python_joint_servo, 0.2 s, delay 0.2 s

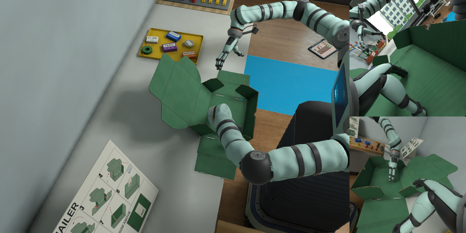R joints 55 70 -41 97 135 -76 4, 492 -218 921, -32 25 -92, 60 80 1, 81, tips 13 -31 89, 17 110 90, 3 111 91. L joints 86 47 -90 95 118 -39 -28, 482 28 813, 1 -3 -100, -2 100 -3, 81, tips 13 10 103, 18 -89 104, 4 -90 105. Torso joints 201. Base. Camera 485 774 1812, 15 -58 -80, -96 -27 1
right.servo_j([0.963, 1.229, -0.710, 1.692, 2.352, -1.326, 0.077])
right.gripper.move(0.081)
right.move_thumb(0.013, -0.031, 0.089)
right.move_index(0.017, 0.110, 0.090)
right.move_middle(0.003, 0.111, 0.091)
left.servo_j([1.501, 0.827, -1.575, 1.654, 2.068, -0.689, -0.486])
left.gripper.move(0.081)
left.move_thumb(0.013, 0.010, 0.103)
left.move_index(0.018, -0.089, 0.104)
left.move_middle(0.004, -0.090, 0.105)
torso.move(0.201)
base.move(0.000, 0.000, 0.000)

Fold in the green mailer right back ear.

right.servo_j([0.825, 1.207, -0.632, 1.695, 2.450, -1.077, 0.185])
left.servo_j([1.497, 0.813, -1.584, 1.638, 2.063, -0.691, -0.482])
left.gripper.move(0.071)
left.move_thumb(0.014, 0.004, 0.104)
left.move_middle(0.002, -0.089, 0.107)
